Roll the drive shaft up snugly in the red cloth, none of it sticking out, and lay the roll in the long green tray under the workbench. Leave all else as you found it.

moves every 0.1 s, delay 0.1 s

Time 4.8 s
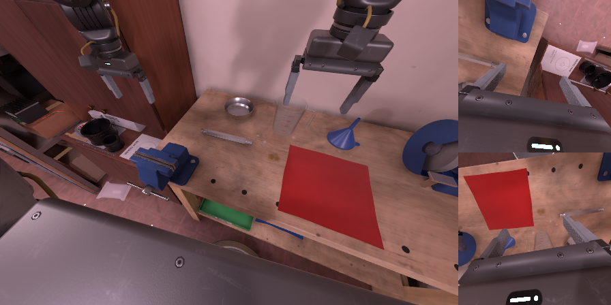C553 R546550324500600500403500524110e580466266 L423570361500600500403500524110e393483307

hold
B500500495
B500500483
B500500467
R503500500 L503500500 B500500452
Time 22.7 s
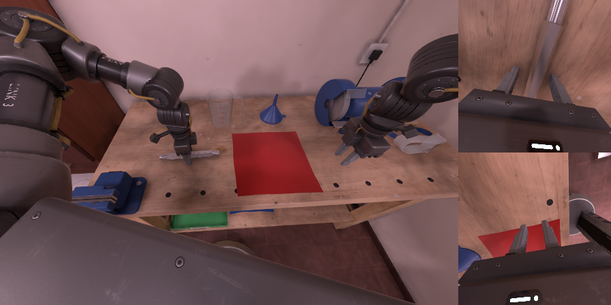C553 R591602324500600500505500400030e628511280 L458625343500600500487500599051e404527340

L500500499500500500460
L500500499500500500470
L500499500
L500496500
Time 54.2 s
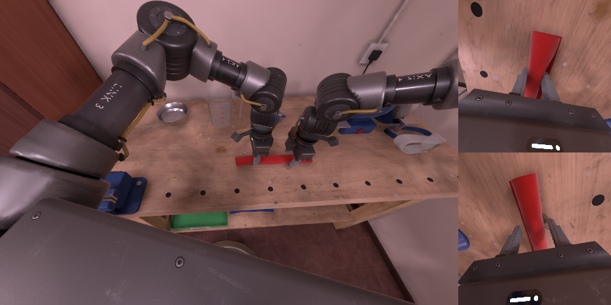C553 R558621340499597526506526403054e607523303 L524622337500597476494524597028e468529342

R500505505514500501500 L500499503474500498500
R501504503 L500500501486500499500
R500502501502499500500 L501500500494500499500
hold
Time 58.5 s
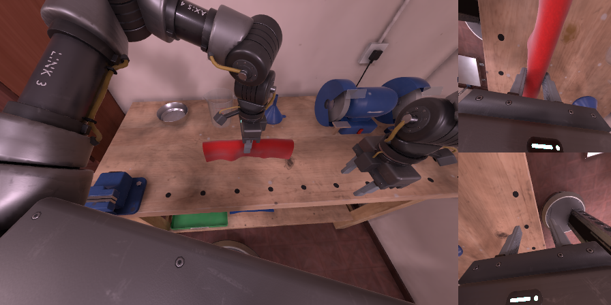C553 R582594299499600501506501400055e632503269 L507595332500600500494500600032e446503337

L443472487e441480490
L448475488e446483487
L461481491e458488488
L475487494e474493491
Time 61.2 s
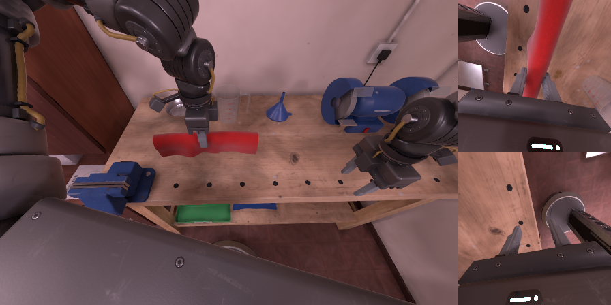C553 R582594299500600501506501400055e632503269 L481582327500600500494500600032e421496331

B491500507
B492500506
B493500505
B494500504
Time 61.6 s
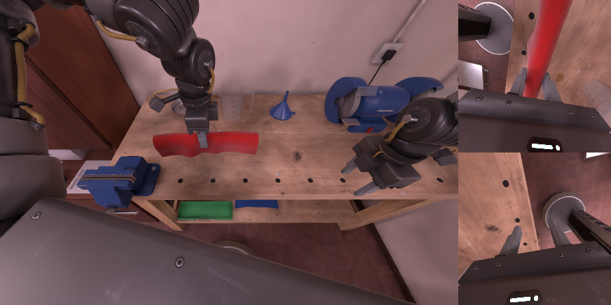C553 R582594299500600501506501400055e632502269 L481582327500600500494500600032e421496331

B495500503
B497500502
hold
B499500501
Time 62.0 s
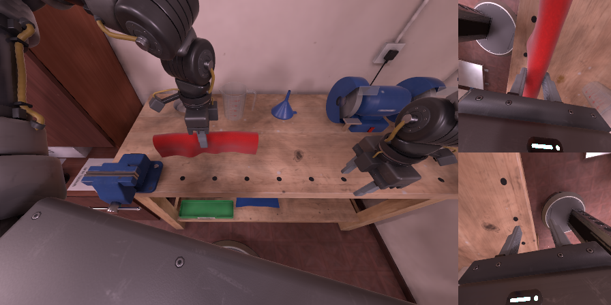C553 R582594299500600501506501400055e632503269 L481582327500600500494500600032e421496331

B498500502
B496500503
B495500504
B493500505
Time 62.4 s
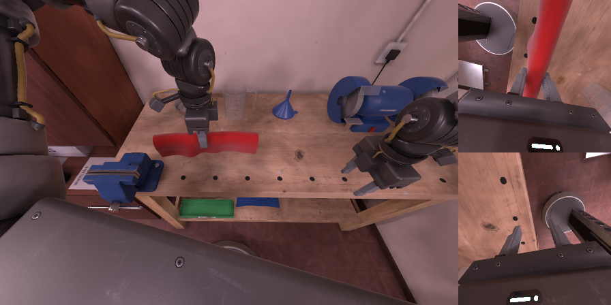C553 R582594299500600501506501400055e632503269 L481582327500600500494500600032e421496331

B492500506
B491500506
B490500507
B490500508
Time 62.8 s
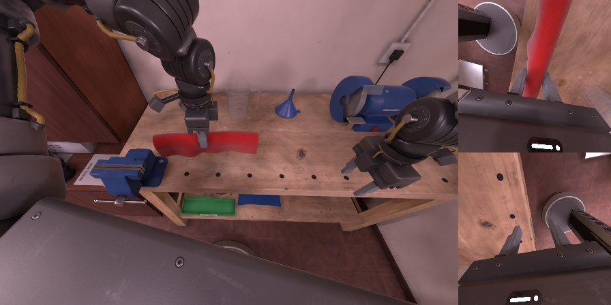C553 R582594299500600501506501400055e632503269 L481582327500600500494500600032e421496331

B490500508
B490500507
B490500507
B490500507
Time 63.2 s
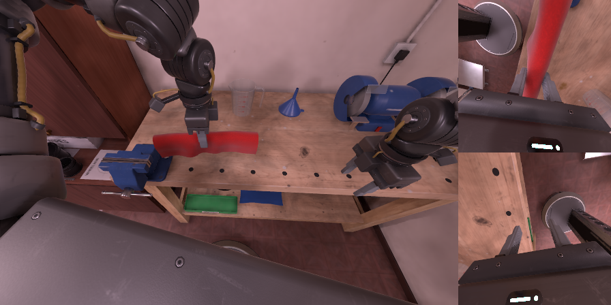C553 R582594299500600501506501400055e632503269 L481582327500600500494500600032e421496331

B491500506
B493500505
B494500505
B496500504
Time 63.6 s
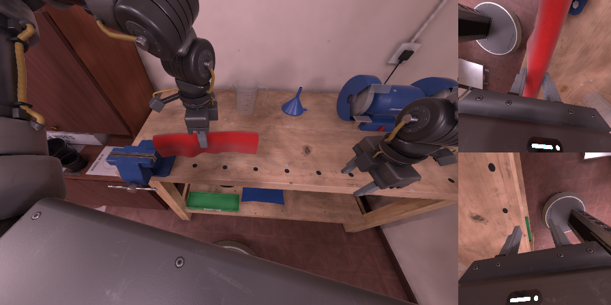C553 R582594299500600501506501400055e632503269 L481582327500600500494500600032e421496331

B497500502
hold
hold
B498500501
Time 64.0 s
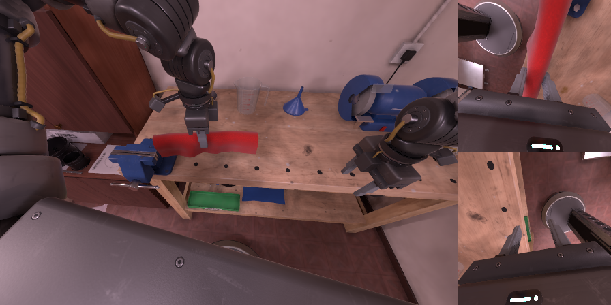C553 R582594299500600501506501400055e632503269 L481582327500600500494500600032e421496331

B496500503
B494500504
B493500505
B492500506
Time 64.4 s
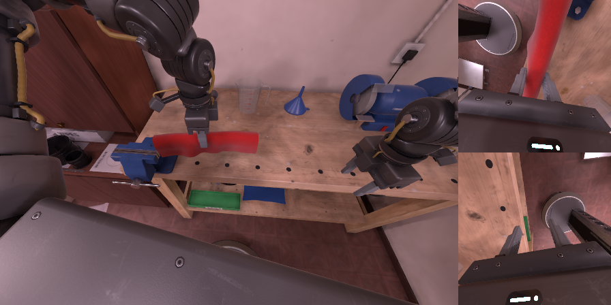C553 R582594299500600501506501400055e632503269 L481582327500600500494500600032e421496331

B491500507
B490500508
B490500508
B490500508
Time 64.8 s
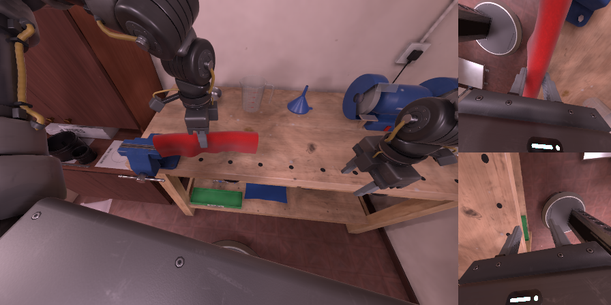C553 R582594299500600501506501400055e632503269 L481582327500600500494500600032e421496331

B490500507
B490500507
B490500507
B491500507
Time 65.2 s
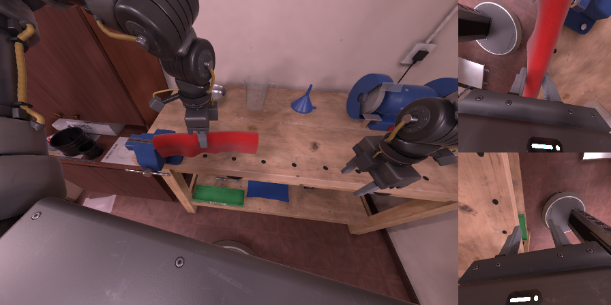C553 R582594299500600501506501400055e632503269 L481582327500600500494500600032e421496331

B493500505
B495500504
B496500503
hold
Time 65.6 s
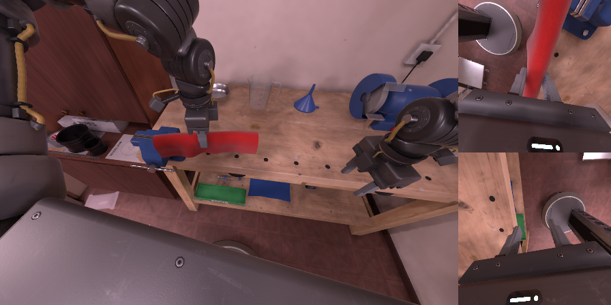C553 R582594299500600501506501400055e632503269 L481582327500600500494500600032e421496331

B499500500
B499500500
B497500502
B495500503
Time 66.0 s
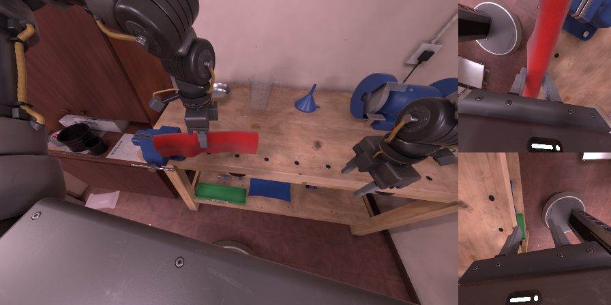C553 R582594299500600501506501400055e632502269 L481582327500600500494500600032e421496331

B494500504
B493500505
B492500507
B491500507
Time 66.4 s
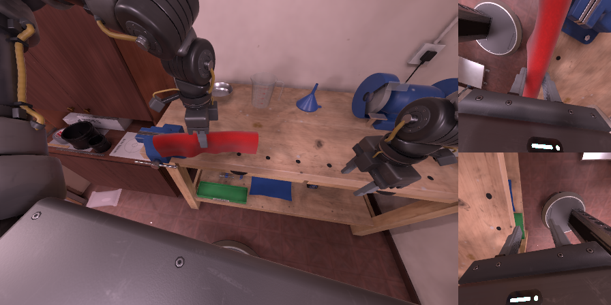C553 R582594299500600501506501400055e632503269 L481582327500600500494500600032e421496331

B490500508
B490500508
B490500508
B490500507
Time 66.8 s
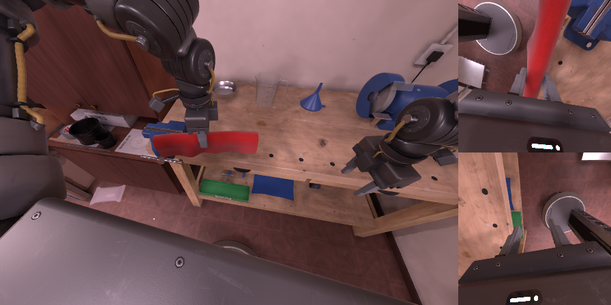C553 R582594299500600501506501400055e632503269 L481582327500600500495500600032e421496331

B490500507
B491500507
B492500506
B493500505
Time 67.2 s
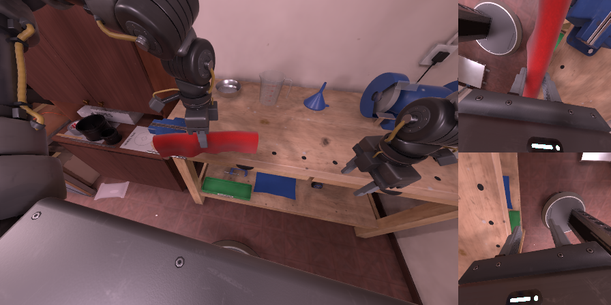C553 R582594299500600501506501400055e632503269 L481582327500600500494500600032e421496331

B494500504
B496500502
B498500501
hold
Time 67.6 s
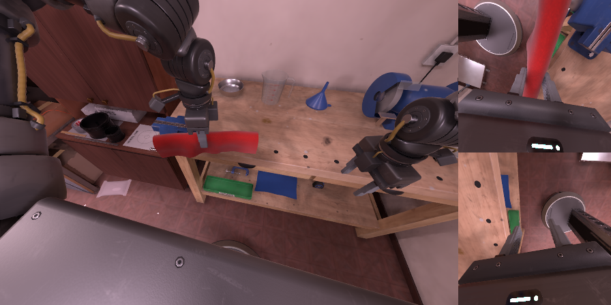C553 R582594299500600501506501400055e632503269 L481582327500600500495500600032e421496331

B499500501
B497500502
B495500503
B494500504
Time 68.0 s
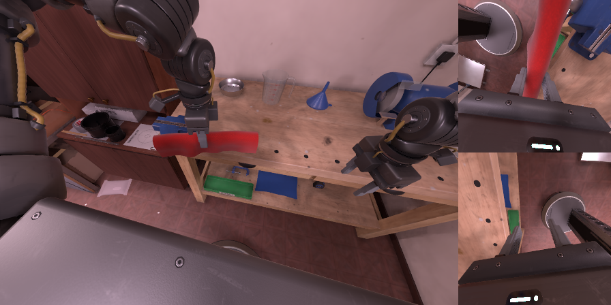C553 R582594299500600501506501400055e632502269 L481582327500600500494500600032e421496331

B493500506
B491500507
B490500507
B490500507
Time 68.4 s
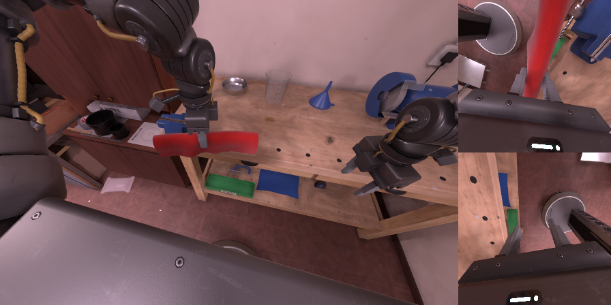C553 R582594299500600501506501400055e632502269 L481582327500600500495500600032e421496331

B490500508
B490500508
B490500508
B490500507
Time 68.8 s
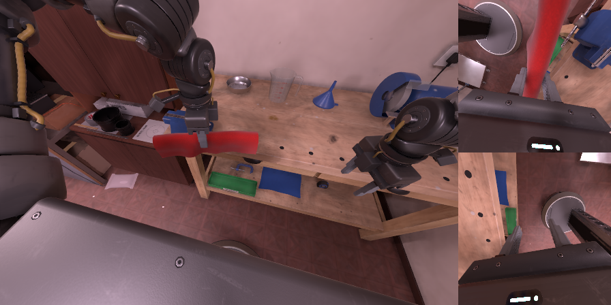C553 R582594299500600501506501400055e632503269 L481582327500600500495500600032e421496331

B491500506
B492500505
B494500505
B495500504
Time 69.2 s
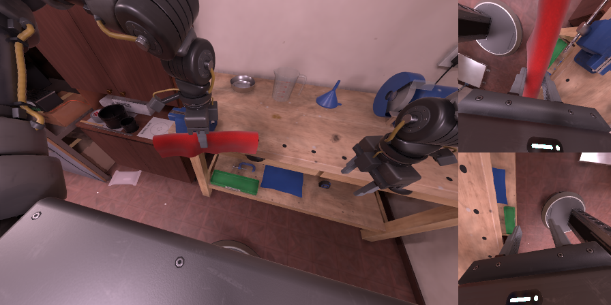C553 R582594299500600501506501400055e632503269 L481582327500600500495500600032e421496331

hold
hold
B498500501
B496500503
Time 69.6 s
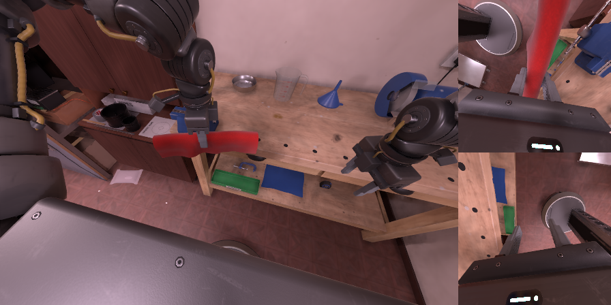C553 R582594299500600501506501400055e632502269 L481582327500600500495500600032e421496331

B496500503
hold
hold
hold
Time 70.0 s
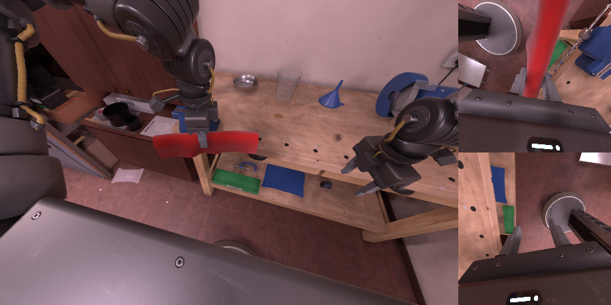C553 R582594299500600501506501400055e632503269 L481582327500600500495500600032e421496331

hold
hold
hold
hold
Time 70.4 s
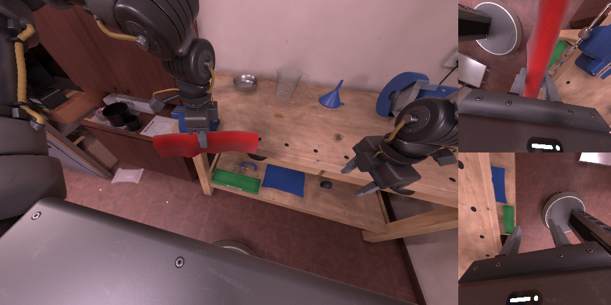C553 R582594299500600501506501400055e632503269 L481582327500600500494500600032e421496331

hold
hold
hold
hold
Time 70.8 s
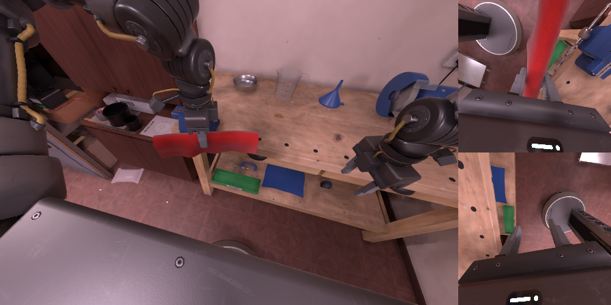C553 R582594299500600501506501400055e632503269 L481582327500600500495500600032e421496331

hold
R500502500 L500501500
R500505500e500505500 L500504500e500505500
R500509500e500509499 L500508500e500509499
R500512499e500513499 L500511499e499512498
R500515499e500516499 L500514499e499515499
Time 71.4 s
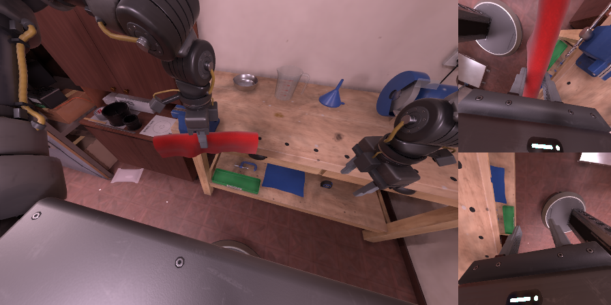C553 R582594299500600501506501400055e632503269 L481582327500600500495500600032e421497331

R500519500e500519500 L500518499e500519499
R500522500e500522500 L500521500e500521500
R500525500e500524502 L500524500e500523501
R500527500e501526503 L500526500e501525503
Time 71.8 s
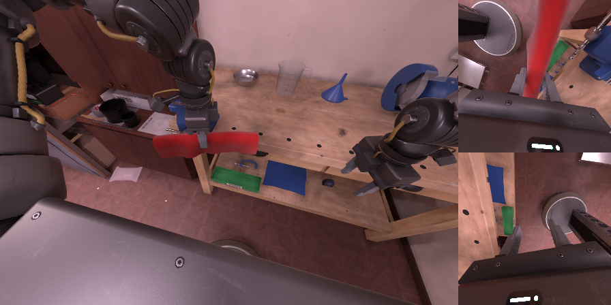C553 R582594299500600501506501400055e632504269 L481583327500600500494500600032e421497331

R500525500e500524502 L500524500e500523501
R500523499e500522500 L500521500e500522500
R500521499e500521499 L500520500e499521499
R500521499e500522500 L500520499e499522499
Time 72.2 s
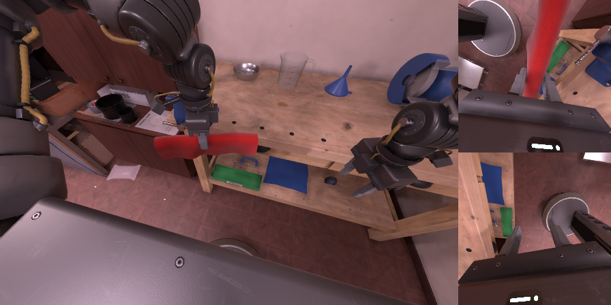C553 R582596299500600501506501400055e632505270 L481584327500600500495500600032e421498332

R500521500e500522500 L500520500e500521499
R500522500e500522500 L500521500e500521500
R500521500e500521500 L500520500e500521499
R500521500e500522500 L500521499e500521500
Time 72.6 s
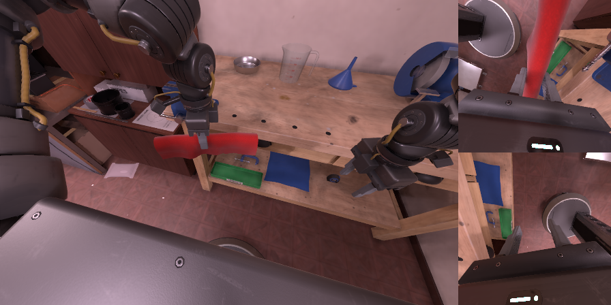C553 R582596299500600501506501400055e632505270 L481584327500600500494500600032e421498332

R500521500e500522500 L500520499e499521499
R500522499e500522500 L500521499e500522500
R500522499e500522500 L500521500e499522500
R500521500e500522500 L500520500e500521500
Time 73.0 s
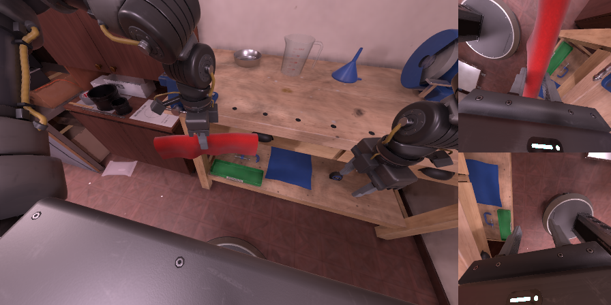C553 R582596299500600501506501400055e632505270 L481584327500600500494500600032e421498332

R500520500e500521500 L500519500e499520499
R500521500e500521500 L500519500e499520499
R500521499e500521500 L500520500e500521499
R500521500e500521500 L500520500e500521499
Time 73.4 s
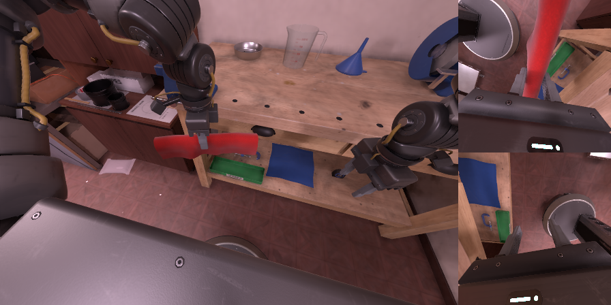C553 R582596299500600501506501400055e632505270 L481584327500600500495500600032e421498332

R500522500e500522500 L500522499e500522500
R500522500e500522500 L500522499e500522500
R500522499e500522500 L500521500e500521500
R500521499e500521500 L500519500e499520499
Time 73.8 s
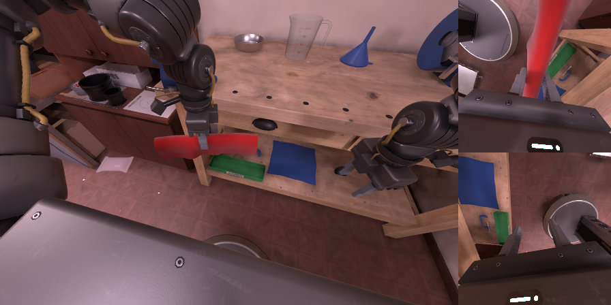C553 R582596299500600501506501400055e632505270 L481584327500600500494500600032e421498332

R500520500e500521500 L500519500e499520499
R500521500e500522500 L500520499e500521500
R500521500e500521500 L500520500e500521500
R500521499e500521500 L500520500e499521499
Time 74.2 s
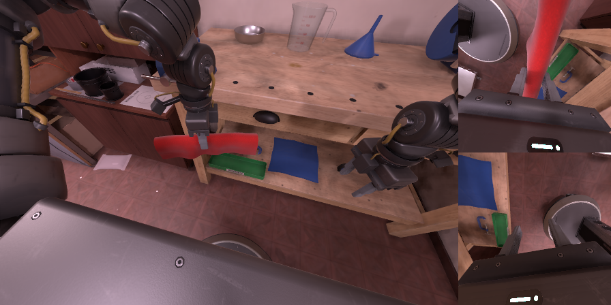C553 R582596299500600501506501400055e632505270 L481584327500600500494500600032e421498332

R500521500e500521500 L500520500e499521499
R500522500e500522500 L500521499e500521500
R500521500e500521500 L500519499e500520499
R500520500e500521500 L500519500e499520499
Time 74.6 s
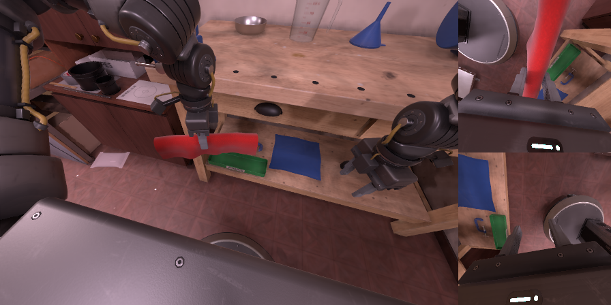C553 R582596299500600501506501400055e632505270 L481584327500600500494500600032e421498332

R499520500e500521500 L500519500e499520499
R499521500e500521500 L500521500e500521500
R500522499e500521500 L500521500e500521500
R501522499e500521500 L500520500e500521500
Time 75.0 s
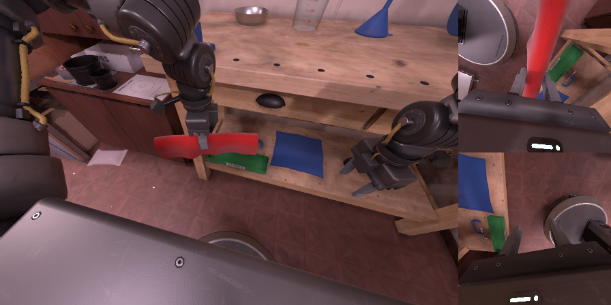C553 R582596299500600501506501400055e632505270 L481584327500600500494500600032e421498332

R500520500e500520499 L500519500e499520499
R500521500e500522500 L500520499e499521499
R500521500e500522500 L500521499e499522499
R500520500e500521499 L500519500e499521499
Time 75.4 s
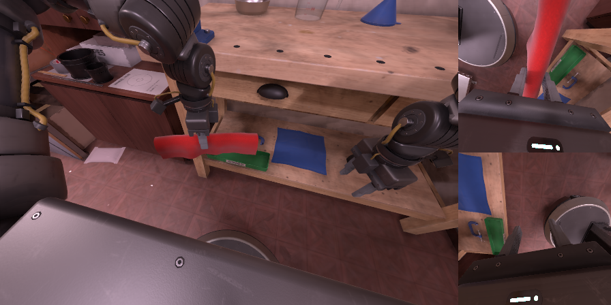C553 R582596299500600501506501400055e632505270 L481584327500600500495500600032e421498332

R500518500e500519498 L500516500e499519498
R500514500e500517497 L500513500e498516497
R500510500e500512498 L500510500e499512498
R500507500e500508499 L500507500e500508499
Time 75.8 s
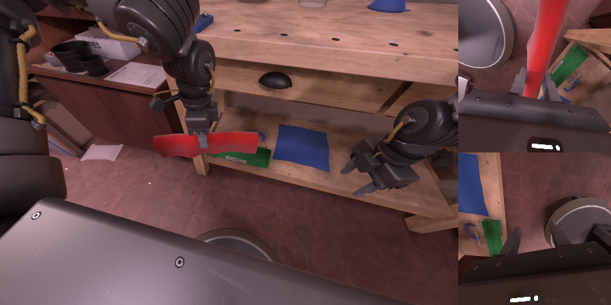C553 R582594299500600501506501400055e632503269 L481582327500600500495500600032e421496331

R500504499
hold
R500501500
hold
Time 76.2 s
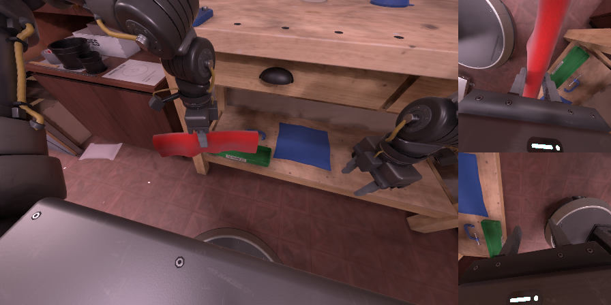C553 R582594299500600501506501400055e632502269 L481582327500600500495500600032e421496331

hold
hold
hold
R500502499 L500501499
R500507499e500507500 L500506499e500507500
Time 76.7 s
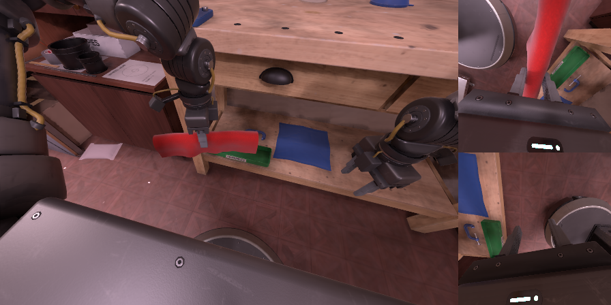C553 R582594299500600501506501400055e632503269 L481582327500600500494500600032e421496331

R500515500e500515500 L500514500e500515499
R500523500e500523501 L500522500e500522500
R500528500e500526503 L500527500e501525502
R500526500e500524502 L500525500e501524502
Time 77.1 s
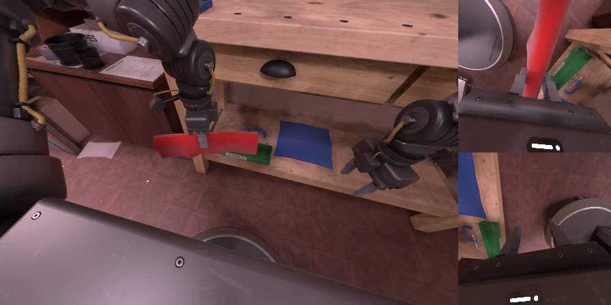C553 R582595299500600501506501400055e632503270 L481583327500600500494500600032e421497332

R500522500e500522501 L500521500e500522500
R500520500e500521500 L500519500e499520499
R500518500e500520499 L500517499e499519498
R500513500e499515496 L500512500e498515496
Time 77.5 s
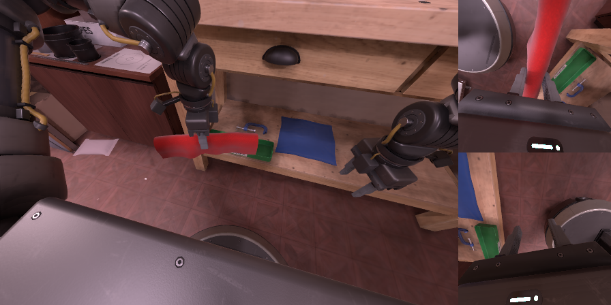C553 R582595299500600501506501400055e632504270 L481584327500600500495500600032e421497332

Re499507497
hold
hold
hold
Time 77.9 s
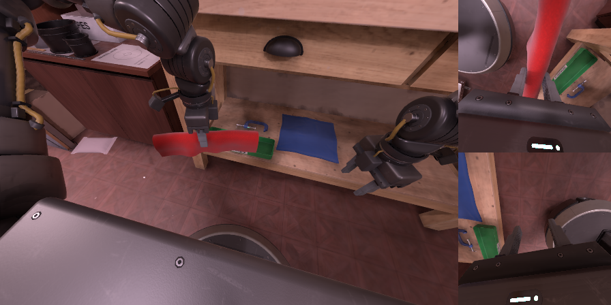C553 R582594299500600501506501400055e632502269 L481582327500600500494500600032e421496331

hold
hold
hold
hold
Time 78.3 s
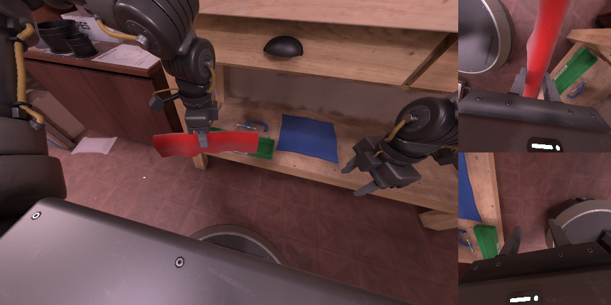C553 R582594299500600501506501400055e632502269 L481582327500600500495500600032e421496331

hold
hold
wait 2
L501507502501503500500
L502518506502506500500
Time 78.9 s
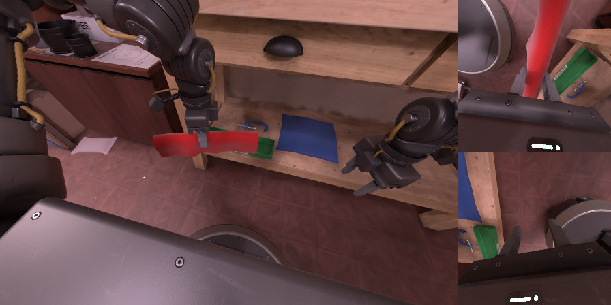C553 R582594299500600501506501400055e632502269 L481583327500600501496499600032e421496332

L504534511503511500500
L506548516504515499500
L510556520505518499500
L513559523507518499500e522542521
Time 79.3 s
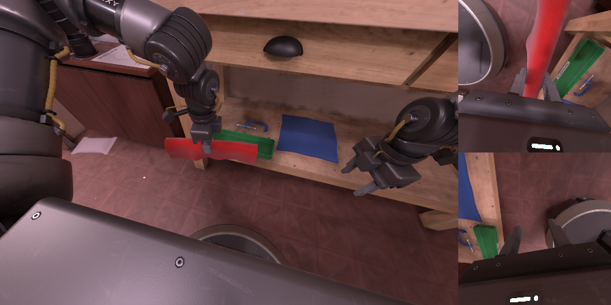C553 R582594299500600501506501400055e632502269 L483601333501600506515494599032e427509339

L517559526509513498500e525542518
R500500499 L521557528511507497500
L525555531512503496500
L527550535512501496500
